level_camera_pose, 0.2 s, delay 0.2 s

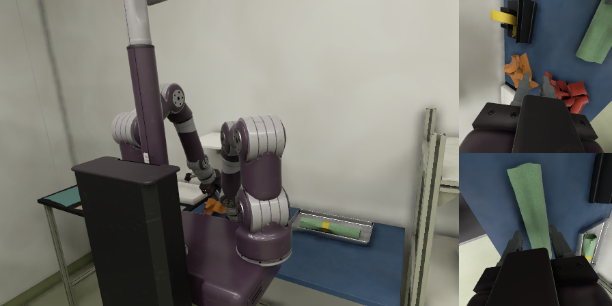R 24 608 1007, 22 91 37, 47 -42 77, 57. L -72 505 1160, 29 82 49, -42 57 -71, 26. Base. Camera 1480, -2 27 96, 100 6 0
R506652502522591537547458577057 L482626540529582549458557429026 B500500500

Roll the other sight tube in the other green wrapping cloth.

R506653502522591536547458577057 L482626540529582549459557429026
